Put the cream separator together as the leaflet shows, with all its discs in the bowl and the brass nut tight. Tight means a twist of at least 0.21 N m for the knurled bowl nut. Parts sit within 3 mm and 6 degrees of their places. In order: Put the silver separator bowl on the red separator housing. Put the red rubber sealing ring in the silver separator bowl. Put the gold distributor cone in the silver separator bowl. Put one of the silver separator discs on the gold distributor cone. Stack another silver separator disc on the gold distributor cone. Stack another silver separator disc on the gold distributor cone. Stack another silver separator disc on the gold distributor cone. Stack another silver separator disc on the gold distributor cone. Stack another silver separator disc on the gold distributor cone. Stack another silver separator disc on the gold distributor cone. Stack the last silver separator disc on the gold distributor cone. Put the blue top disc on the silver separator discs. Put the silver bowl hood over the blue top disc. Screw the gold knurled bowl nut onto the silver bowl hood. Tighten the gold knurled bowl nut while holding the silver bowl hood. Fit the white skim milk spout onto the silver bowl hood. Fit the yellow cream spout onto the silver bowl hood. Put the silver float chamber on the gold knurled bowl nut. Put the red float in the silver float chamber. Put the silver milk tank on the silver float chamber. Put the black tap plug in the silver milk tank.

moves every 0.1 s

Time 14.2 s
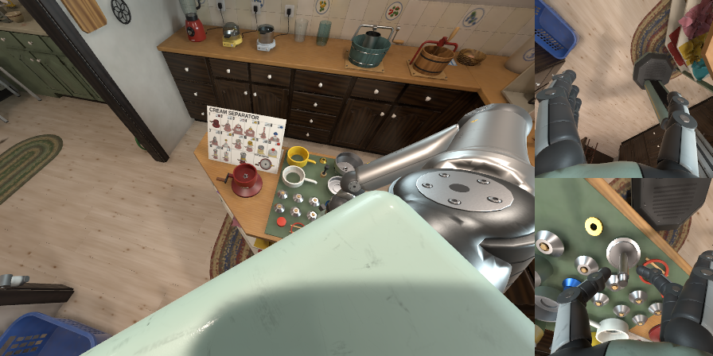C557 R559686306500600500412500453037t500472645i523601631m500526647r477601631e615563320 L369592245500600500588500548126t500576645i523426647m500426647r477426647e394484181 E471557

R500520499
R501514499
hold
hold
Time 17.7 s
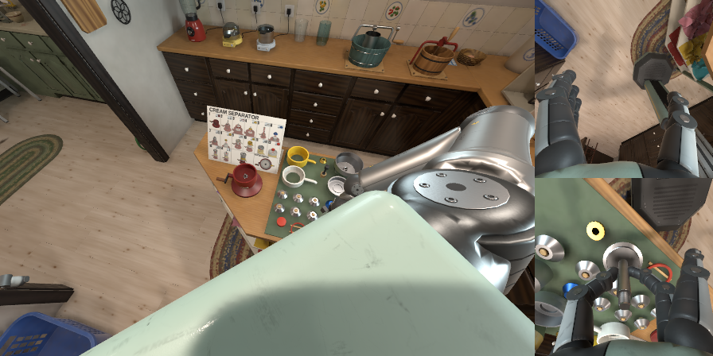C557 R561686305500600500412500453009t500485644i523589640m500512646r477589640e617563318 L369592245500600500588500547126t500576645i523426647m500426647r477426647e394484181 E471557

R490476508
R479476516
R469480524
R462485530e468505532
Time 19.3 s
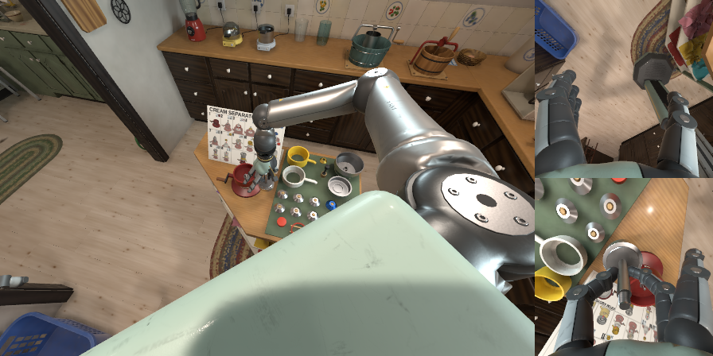C557 R497663356500600500412500453009t500485644i523589640m500512646r477589640e565561348 L369592244500600500588500547126t500576645i523426647m500426647r477426647e395483181 E471557

R459495532e455497505
R459498532e453498502
R461499531e453500499
R464501529e453502496
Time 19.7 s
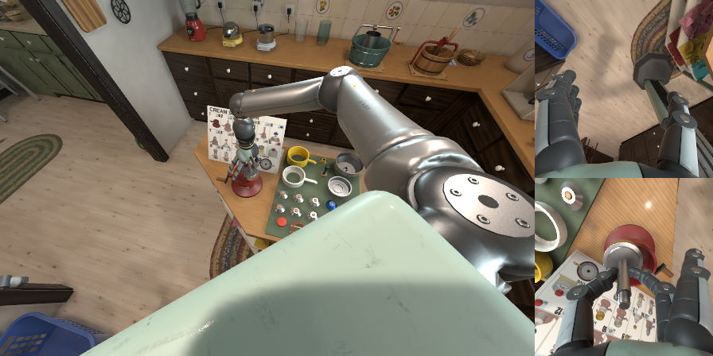C557 R480663370501600500412500453009t500485644i523589640m500512646r477589640e546560349 L369592244500600500588500547126t500576645i523426647m500426647r477426647e395483180 E471557

R475507520
R487511510
R497508504
R501501501
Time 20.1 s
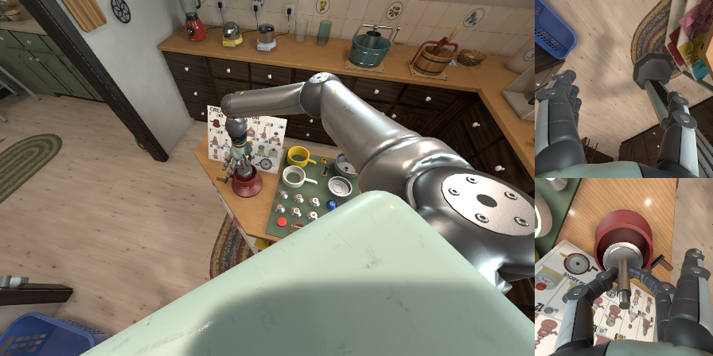C557 R474666375501600500412500453009t500485644i523589640m500512646r477589640e535563348 L369592244500600500588500547126t500576645i523426647m500426647r477426647e395484180 E471557

hold
hold
hold
hold
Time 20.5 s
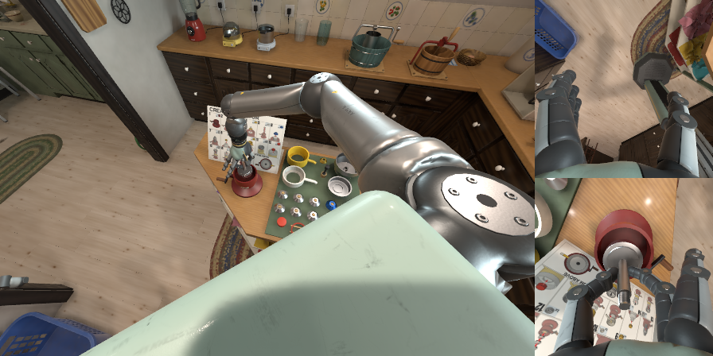C557 R474666375500600500412500453009t500485644i523589640m500512646r477589640e535563348 L369592244500600500588500548126t500576645i523426647m500426647r477426647e395484180 E471557

R501503499499500502500
R502508499498500503500
R502513499499500502500
R501516499
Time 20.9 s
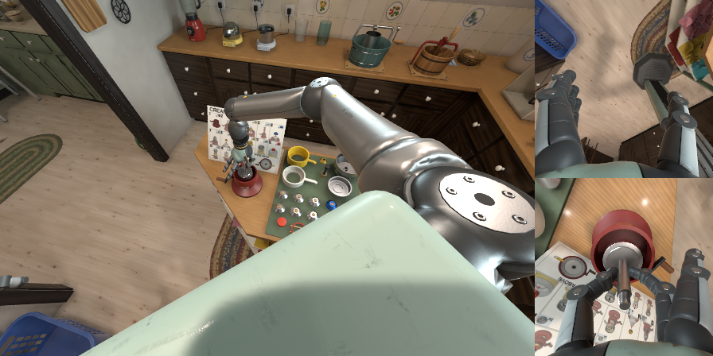C557 R474671375498600498412497453009t500485644i523589640m500512646r477589640e535565347 L369592244500600500588500547126t500576645i523426647m500426647r477426647e395484180 E471557

R501516499
R501511499
R501504499
hold
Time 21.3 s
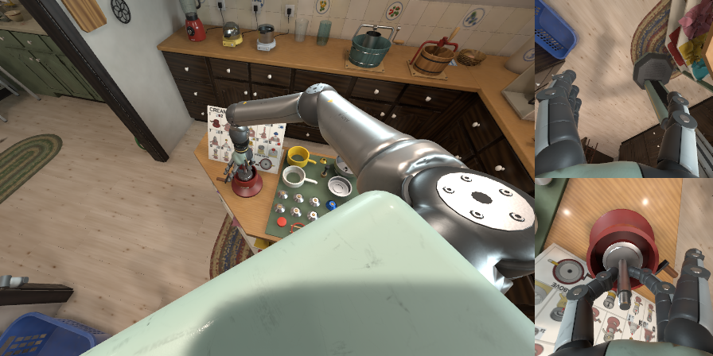C557 R474676375498600499412497453009t500485644i523589640m500512646r477589640e534568346 L369592244500600500588500547126t500576645i523426647m500426647r477426647e395484180 E471557

R501500499500500501500
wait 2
R501500499t500516493m500476488
Rt500510497i500498501m500488495r500498501
Rt500485506i500495502m500506502r500495502
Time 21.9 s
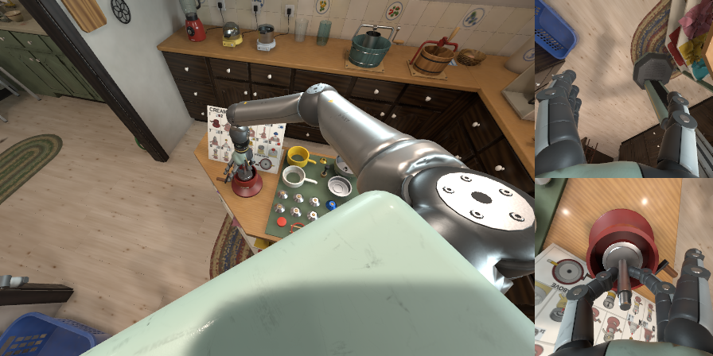C557 R474676375497600499412497453010t500485644i523588641m500512646r477588641e534568347 L369592244500600500588500548126t500576645i523426647m500426647r477426647e395484181 E471557

Rt500459507i500490505m500533507r500490505
Rt500445500i500491504m500552503r500491504
Ri500491504m500542500r500491504
Rt500473494i500494502m500523497r500494502
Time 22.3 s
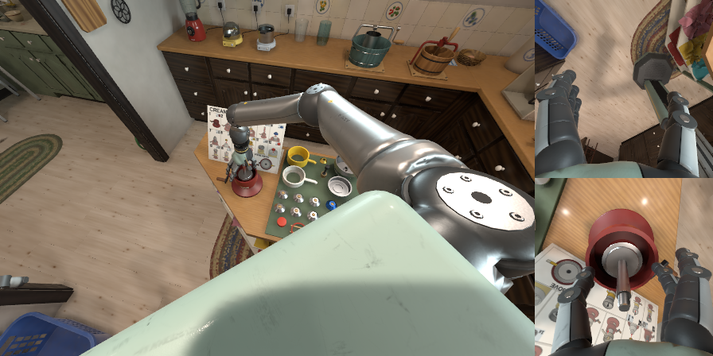C557 R474676375497600499412497453099t500439650i523577646m500556651r477577646e534569346 L369592244500600500588500547126t500576645i523426647m500426647r477426647e395484181 E471557

Rt500486496m500518495
Rt500492497
R503498499t500497498i500498500m500505497r500498500
R507493494500499500500t500503499i500495500m500497499r500495500
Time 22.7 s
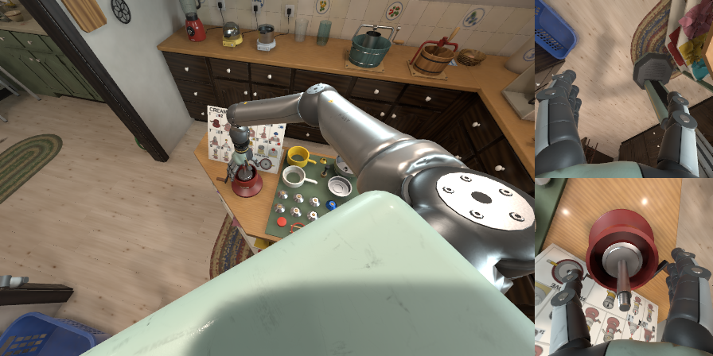C557 R474676375497600499412497453126t500427646i523573647m500572647r477573647e535568347 L369592244500600500588500547126t500576645i523426647m500426647r477426647e395484181 E471557

R513488487500497500500t500507499i500492500m500492499r500492500
R523488477500495500500t500509500i500491500m500491500r500491500
R533491468500493500500t500510500i500490500m500490500r500490500e539492505
R538493463500491500500t500508500i500490500m500490500r500490500e541492503
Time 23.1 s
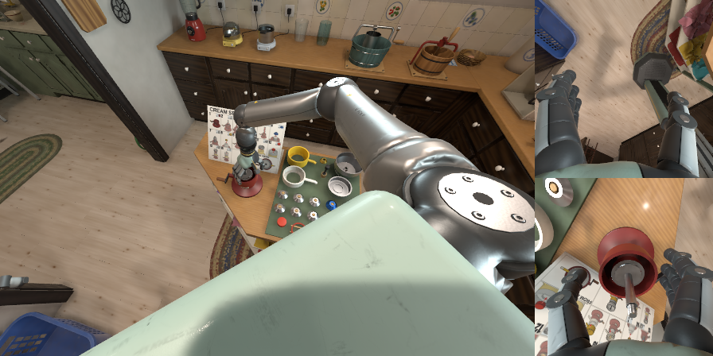C557 R483671365497600499415497447107t500436646i523562647m500561647r477562647e548565349 L369592244500600500588500547126t500576645i523426647m500426647r477426647e395484180 E471557

R539494461500490499500t500507500i500489500m500490500r500489500e540494500
R540495460500489499500t500506500i500496500m500496500r500496500e538496498
R540495460500489499500t500506499i500496500m500497500r500496500e538496496
R539494460500489500500t500497500i500499500r500499500e535494495
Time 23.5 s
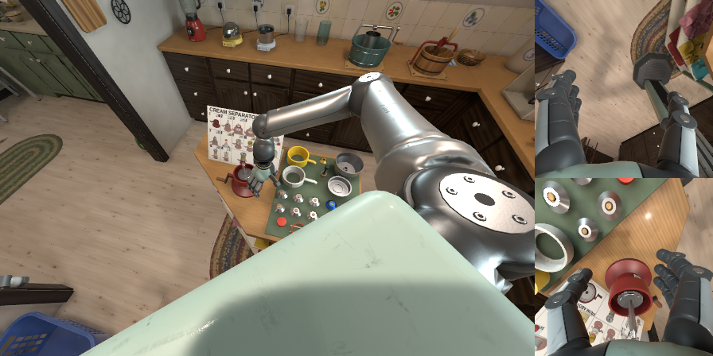C557 R500669349498600500425499434091t500444646i523553647m500553647r477553647e566563348 L369592244500600500588500548126t500576645i523426647m500426647r477426647e395484181 E471557

R540494460500488500500t500505501i500494500m500493500r500494500
R539494461500488499500t500500499i500499500m500499500r500499500
R540495460500488499500t500504499i500499500r500499500
R539495460500489499500t500506500i500498500m500499500r500498500
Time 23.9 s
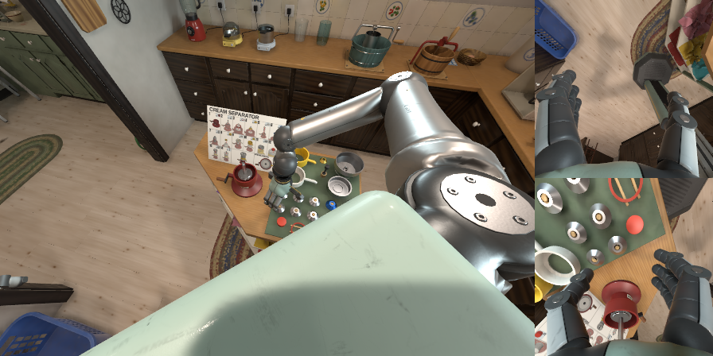C557 R516666331499600500438500421087t500445645i523550647m500550647r477550647e581561344 L369592245500600500588500547126t500576645i523426647m500426647r477426647e395483181 E471557

R539495460500489500500t500513500i500493500m500494500r500493500
R538495462500490500500t500500499i500501500m500501500r500501500
R536495464500492499500t500497500e528498485
R528495471500494499500t500495500e521496489
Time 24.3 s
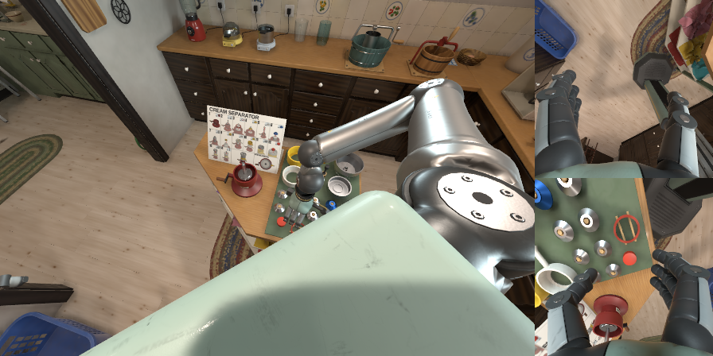C557 R532665315500600501451500413082t500450645i523549647m500549647r477549647e595561337 L369592245500600500588500548126t500576645i523426647m500426647r477426647e394484181 E471557

R519497480499496500500t500498500
R510499490
hold
R500500499
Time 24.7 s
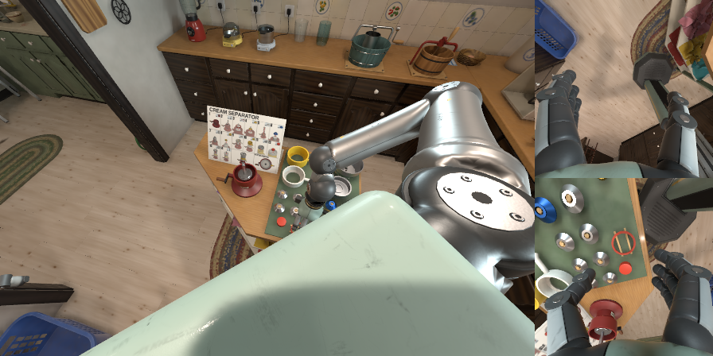C557 R538664310500600500454500411085t500448645i523551647m500551647r477551647e600560334 L369592245500600500588500548126t500576645i523426647m500426647r477426647e394484181 E471557

hold
hold
R501503499e498504502 L501503498e500504501
R501510499e498511502 L501510499e499511501
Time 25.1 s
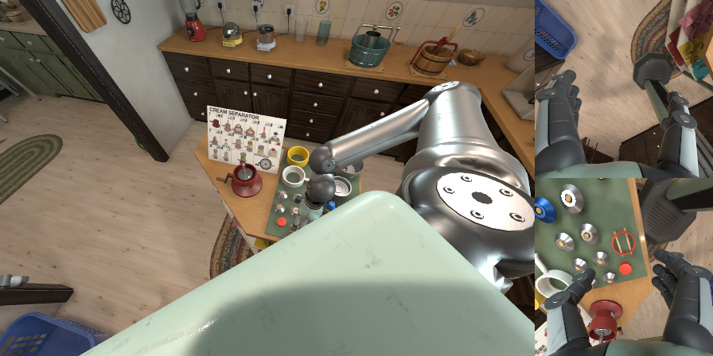C557 R538664310500600500454500411085t500448645i523551647m500551647r477551647e600560335 L369592245500600500588500548126t500576645i523426647m500426647r477426647e394484181 E471557

R500518499e498519501 L501518499e499518502
R500524500e498523501 L500523499e497522502
R500525500e499524500 L501525499e497523502
R501523499e499522500 L501523499e498522502
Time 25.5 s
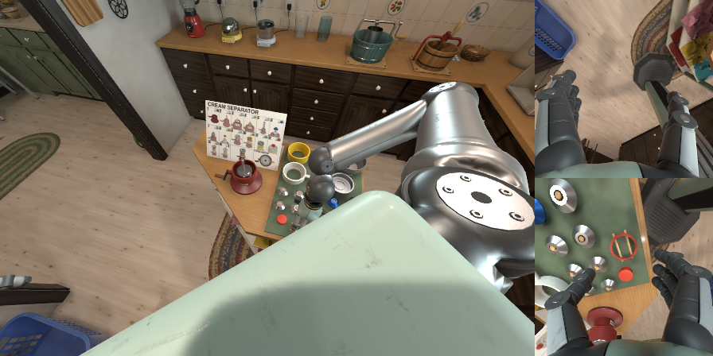C557 R537665310500600500454500411085t500448645i523551647m500551647r477551647e599561335 L369594245500600500588500548126t500576645i523426647m500426647r477426647e393484182 E471557

R501521499e499522500 L501521499e499521501
R501520499e499522500 L501520499e499521501
R501519499e499521500 L501519499e500521501
R501520499e499521501 L501520499e499521501
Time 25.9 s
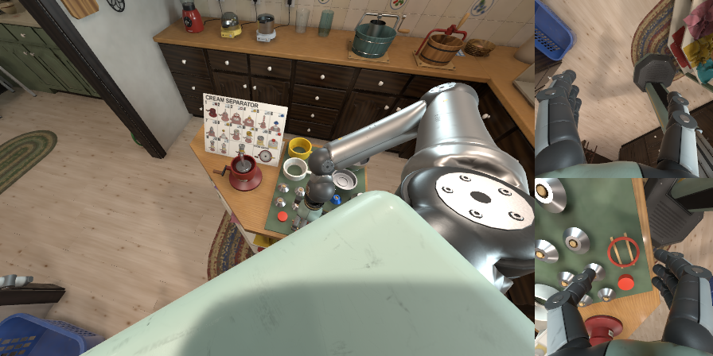C557 R537665310500600500454500411085t500448645i523551647m500551647r477551647e599561335 L369594245500600500588500548126t500576645i523426647m500426647r477426647e393484182 E471557

R501519499e499521501 L500519499e500520501
R500514499e500519501 L500514499e503518500
R500506500 L501506499
hold
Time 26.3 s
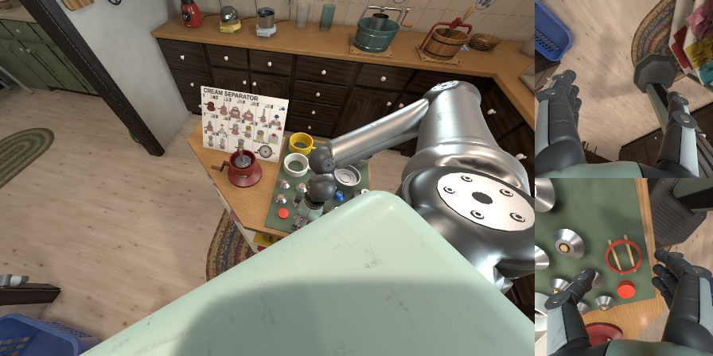C557 R538664309500600500454499411085t500448645i523551647m500551647r477551647e600560334 L369592245500600500588500547126t500576645i523426647m500426647r477426647e394483181 E471557

hold
hold
L500500499
hold
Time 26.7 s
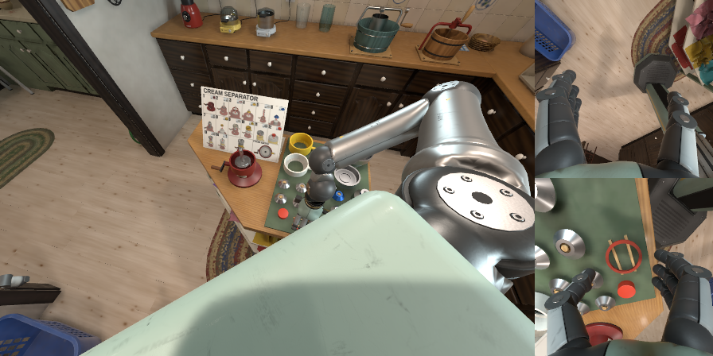C557 R537664310500600500454500411085t500448645i523551647m500551647r477551647e600560335 L369592245500600500588500547126t500576645i523426647m500426647r477426647e394484181 E471557

R500506499
R500512499
R500518499501500499500
R500523499
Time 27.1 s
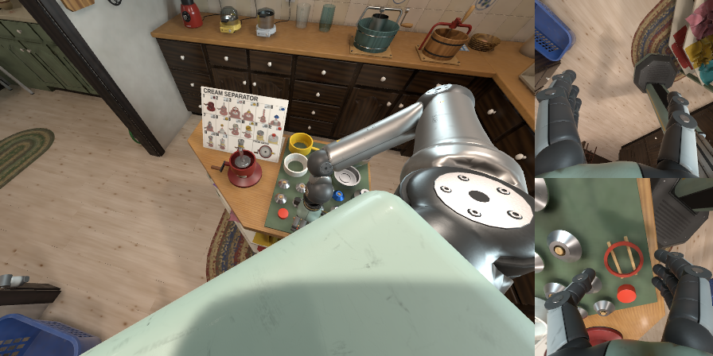C557 R537669310500600500454500411085t500448645i523551647m500551647r477551647e598563335 L369592245500600500588500548126t500576645i523426647m500426647r477426647e394484181 E471557

R500521499
R501515500
R501508499
hold
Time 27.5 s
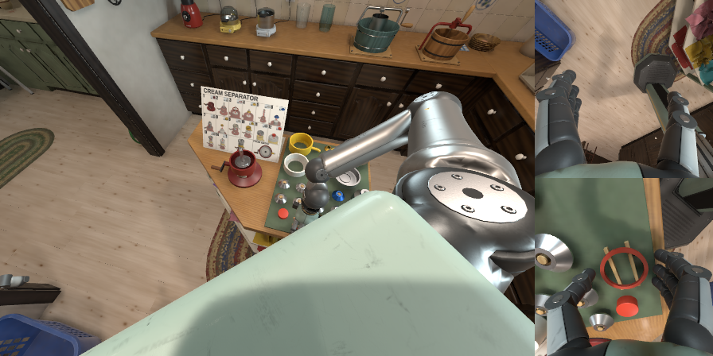C557 R537676310501600500454501411085t500448645i523551647m500551647r477551647e596567335 L369592245500600500588500547126t500576645i523426647m500426647r477426647e394484181 E471557

hold
hold
Rt500504500i500498500m500497500r500498500
Rt500506500i500494500m500494500r500494500
Ri500491500m500491500r500491500
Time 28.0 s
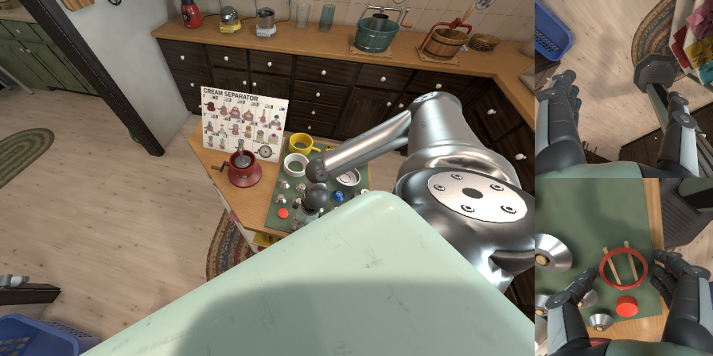C557 R537676310501600500454501411078t500451645i523547647m500547647r477547647e596567335 L369592245500600500588500548126t500576645i523426647m500426647r477426647e394484181 E471557

Rt500503500i500496500m500495500r500496500
Ri500496500m500495500r500496500
Rt500501500i500497500r500497500
Rt500502500
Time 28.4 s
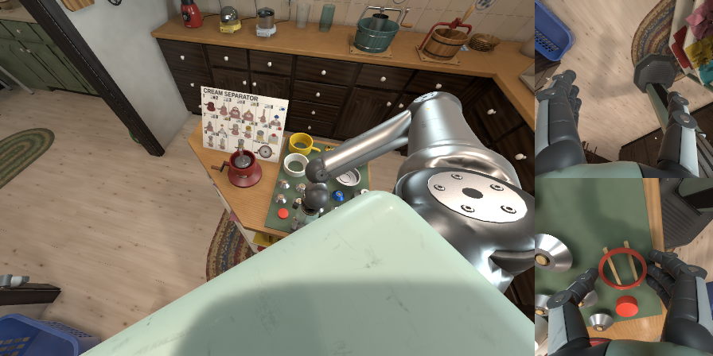C557 R537676310501600500454501411071t500453645i523542647m500541647r477542647e596567335 L369592245500600500588500548126t500576645i523426647m500426647r477426647e394484181 E471557

Rt500504500
hold
Rt500502500i500499500m500498500r500499500
Rt500505499i500496499m500496499r500496499
Rt500510499i500494499m500493499r500494499
hold
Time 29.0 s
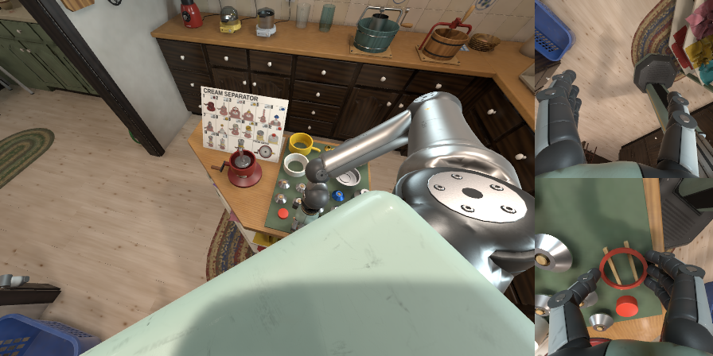C557 R537676310501600500454501411066t500457645i523537646m500541646r477537646e596567335 L369592245500600500588500548126t500576645i523426647m500426647r477426647e394484181 E471557

Ri500496500m500492500r500496500
Rt500506500m500492500
Rt500504500i500499500m500493500r500499500
Rt500503500i500501500m500494500
R501495500t500502500m500495500r500501500
R501487500
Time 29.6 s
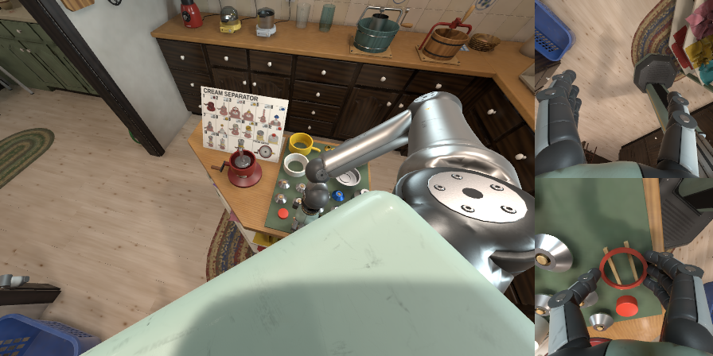C557 R537675310501600500454501411067t500457645i523536646m500541647r477537646e597566335 L369592245500600500588500548126t500576645i523426647m500426647r477426647e394484181 E471557

R498477502t500502500
R494469506t500501500
R486467513
R476471523i500501500m500496500e480483516
